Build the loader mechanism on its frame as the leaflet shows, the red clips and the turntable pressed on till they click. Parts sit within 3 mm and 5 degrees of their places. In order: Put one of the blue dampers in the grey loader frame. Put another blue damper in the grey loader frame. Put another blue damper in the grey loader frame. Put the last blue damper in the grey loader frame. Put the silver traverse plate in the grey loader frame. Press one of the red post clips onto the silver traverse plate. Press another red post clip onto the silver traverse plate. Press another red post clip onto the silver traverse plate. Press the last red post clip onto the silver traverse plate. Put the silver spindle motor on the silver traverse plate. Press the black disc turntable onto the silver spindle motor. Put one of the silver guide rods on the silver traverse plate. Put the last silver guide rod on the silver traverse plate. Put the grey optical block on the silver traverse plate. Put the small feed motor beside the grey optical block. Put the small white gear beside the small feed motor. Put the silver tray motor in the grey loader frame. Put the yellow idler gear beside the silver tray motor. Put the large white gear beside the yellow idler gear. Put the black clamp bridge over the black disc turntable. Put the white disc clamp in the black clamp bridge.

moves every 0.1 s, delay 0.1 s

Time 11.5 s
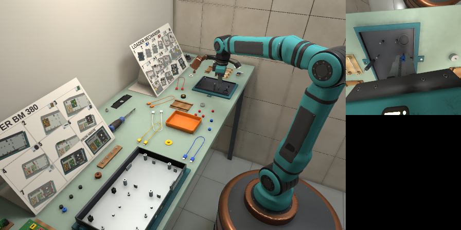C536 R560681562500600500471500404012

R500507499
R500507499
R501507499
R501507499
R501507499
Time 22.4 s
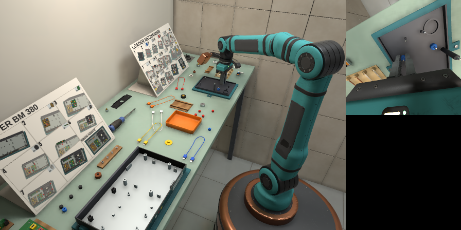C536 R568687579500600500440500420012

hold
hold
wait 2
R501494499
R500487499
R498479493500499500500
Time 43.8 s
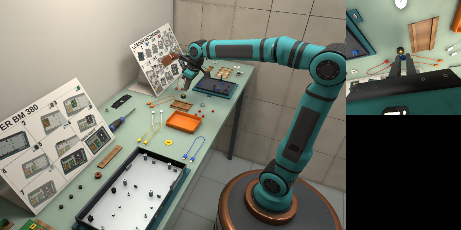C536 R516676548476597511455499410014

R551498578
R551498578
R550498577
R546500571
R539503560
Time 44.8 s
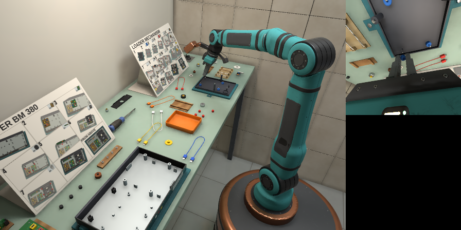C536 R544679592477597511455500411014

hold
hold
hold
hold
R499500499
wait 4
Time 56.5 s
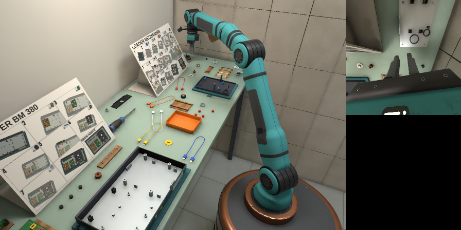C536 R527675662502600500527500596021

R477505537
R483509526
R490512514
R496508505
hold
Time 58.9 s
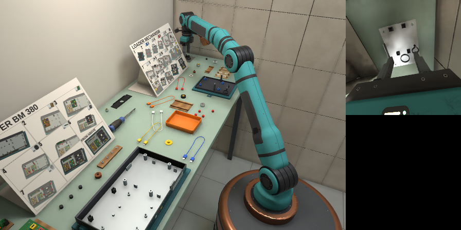C536 R520683674500600500545500590054

R500512498
R500509499
hold
hold
hold
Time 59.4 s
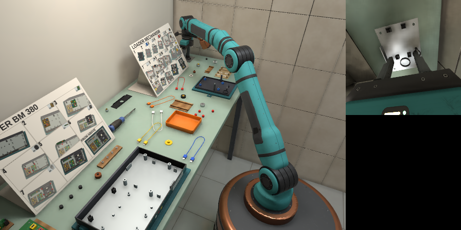C536 R520689674500600500545500590054

hold
R500498498500500500476
hold
hold
hold
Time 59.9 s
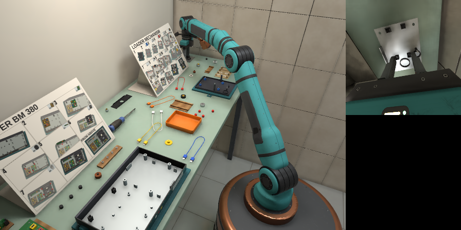C536 R520689674500600500545500589041

R500497499
R500491499
R500481498
R504463495
R509449491
R522446482
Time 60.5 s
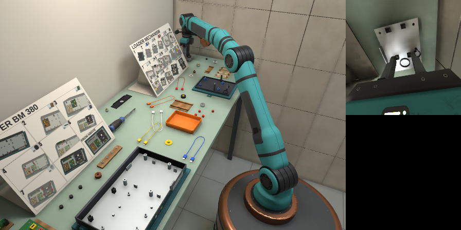C536 R520683673500600500545500590041

R534453472
R545469458
R550482445
R547492433
R540496424
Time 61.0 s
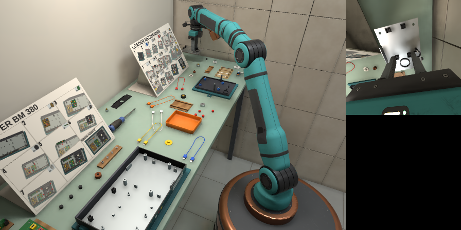C536 R534669661500600500545500590041

R530498418
R521498414
R514498412
R510498412
R507498411
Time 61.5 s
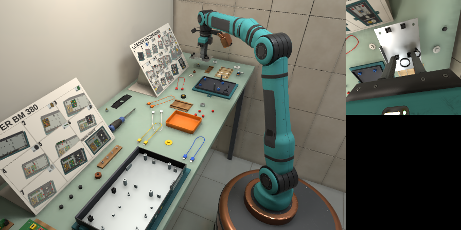C536 R545669630500600500545500589041

R505498411
R506498411
R508498412
R514500415
R519502421
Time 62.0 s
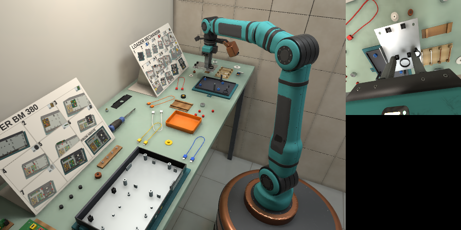C536 R548669596500600500545500589041

R521511435
R519520452
R513525471
R507524485
R503515494
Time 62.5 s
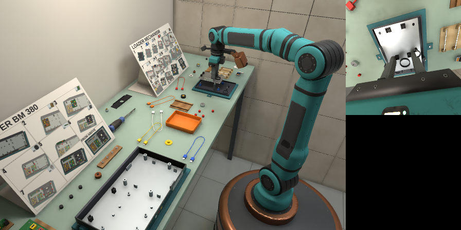C536 R555675575500600500545500589041

R501508498
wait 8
R501499499
hold
hold
hold
hold
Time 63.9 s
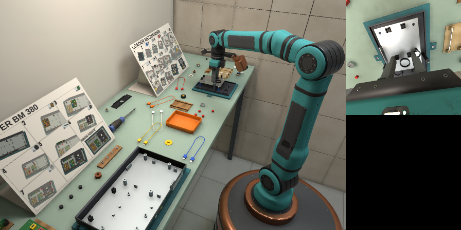C536 R556679575500600500545500589041

R500499500
R500501500
R500502500
R500504499
R501505499
R501506499
R501507499
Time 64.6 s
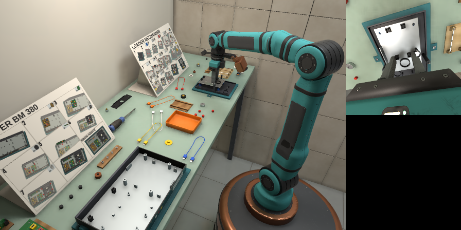C536 R556680575500600500545500590041

R500507499
R500507499
R500505499
hold
hold
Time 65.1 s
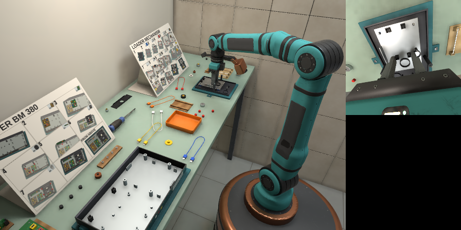C536 R556683575500600500545500590041

R500499499
hold
hold
hold
R500499499500500500514
R500499499500500500508
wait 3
R501494499
R501487499
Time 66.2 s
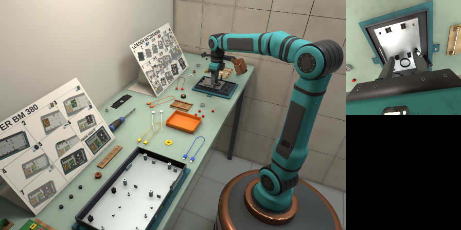C536 R556683575500600500545500590049

R500476495501497500500
R497466488501493500500
R492466472500487500500
R485473454500481500500
R480483437500475500500
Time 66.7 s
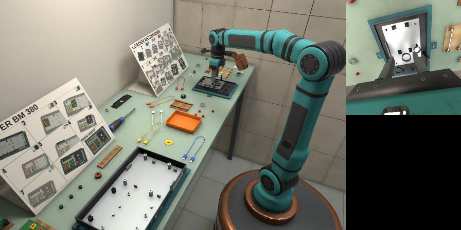C536 R555675572500600500540500592049

R476492425500470501500
R475496419500466501500
R474498416500463501500
R473499415499462500500
R473499415499463500500
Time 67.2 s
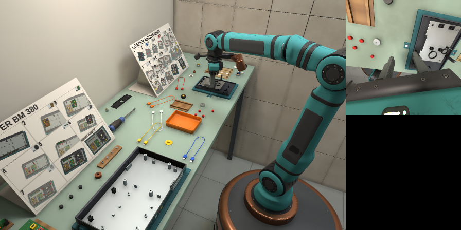C536 R547671545500600501502499600049

R474500417499465500500
R475501418499467500500
R479508429499472501500
R483519444499477501500
R489526463499484501500
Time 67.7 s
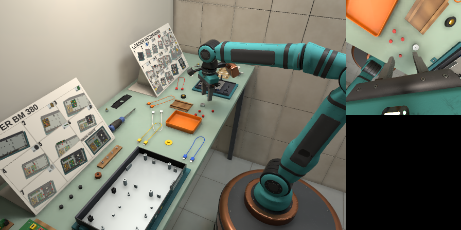C536 R537671514501600501457500590049

R494527479
R498520490499495501500
hold
R500504499
R500501500500500500500
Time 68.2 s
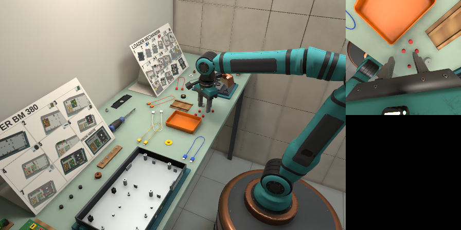C536 R535680505500600500445500583049

R500500500
hold
R501499499
hold
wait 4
R500511500500500500475
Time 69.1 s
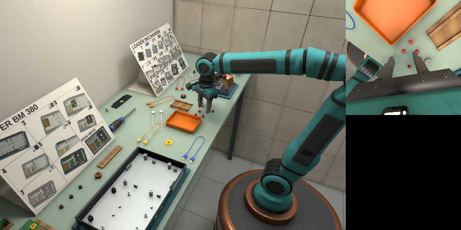C536 R534680505500600500445500583049

R500522500
R500526500
R500522500
R501514500
R501511499
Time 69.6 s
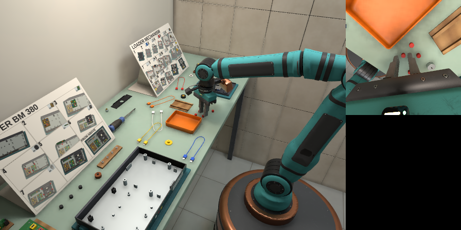C536 R534687505500600500445500583024

R501508499
hold
hold
hold
R500500500
hold
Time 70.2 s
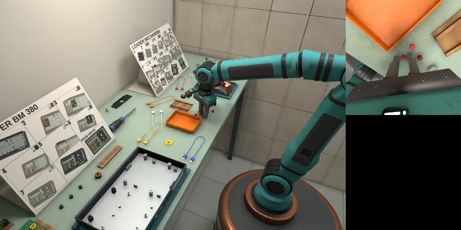C536 R534690505500600500445500583024

hold
hold
R501499499500500500476
hold
hold
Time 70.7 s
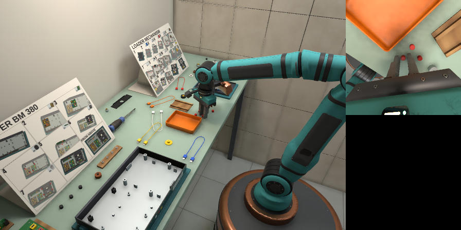C536 R534690505500600500445500583012

hold
R501498500
R501491500
R501482500
R502464502
R504450506
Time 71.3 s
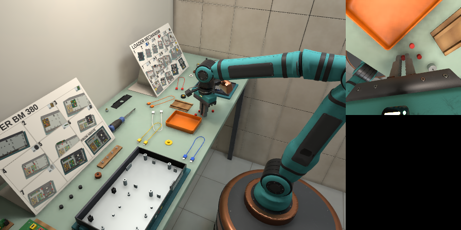C536 R534688505500600500445500583011

R508447516
R514453527
R521469542
R527483556
R533493567
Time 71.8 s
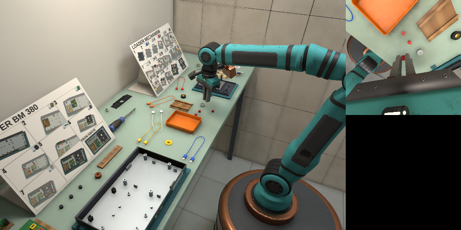C536 R538671514500600499444501583011

R536498574
R538499577
R538500577
R537501575
R535505571
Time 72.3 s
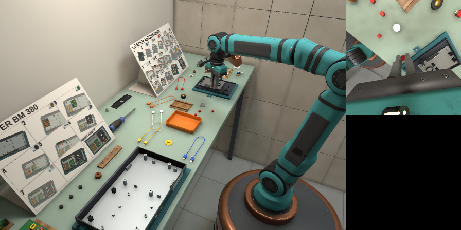C536 R551670542500600499444501583011

R529514558
R523523543
R514527525
R507524513
R503517504
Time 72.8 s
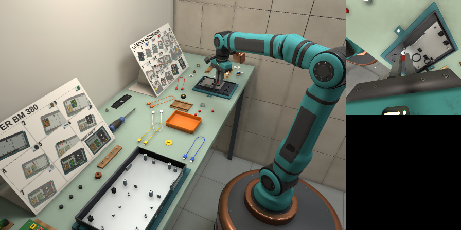C536 R560677561500600499445501583011

hold
hold
hold
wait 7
R500501500
R499502500
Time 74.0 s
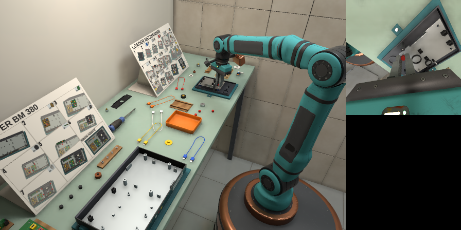C536 R560680562500600500445500583011

R499504500
R499505499
R500506499
R500506499
R501507499
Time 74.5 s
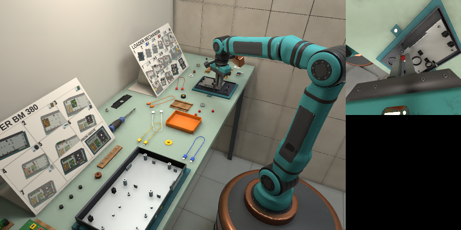C536 R560682562500600500445500583011

R501507499
R501508499
hold
hold
R499500499
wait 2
R500499499
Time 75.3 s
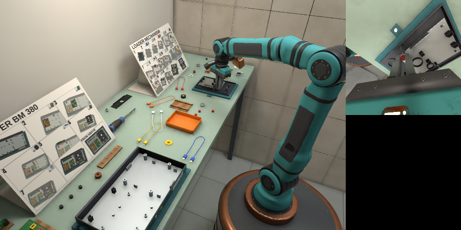C536 R560684562500600500445500583011

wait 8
R500499499500500500515
R500499499500500500508
hold
hold
R501495499
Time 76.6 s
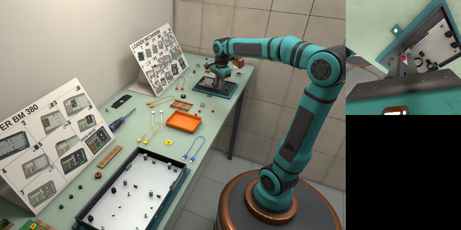C536 R560684562501600500445501583019

R500487499
R498476496
R496463488500499501500
R493461474500498501500
R488468455500497500500
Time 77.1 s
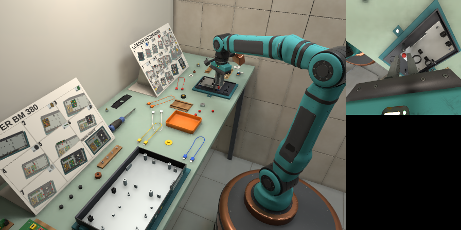C536 R559677561500600500444500583019

R483481438500496500500
R479491424500496500500
R477497418500496500500
R477499416500496500500
R479506423
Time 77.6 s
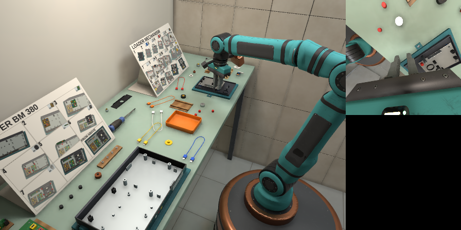C536 R553671536500600501440500580019

R483516437499497501500
R488524456
R493528475499498501500
R498523487
R500515495
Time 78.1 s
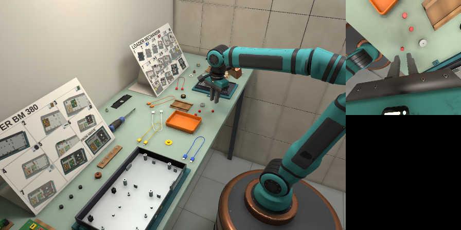C536 R547677516500600501438500578019

hold
hold
hold
R500499499
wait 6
R500506500500500500505
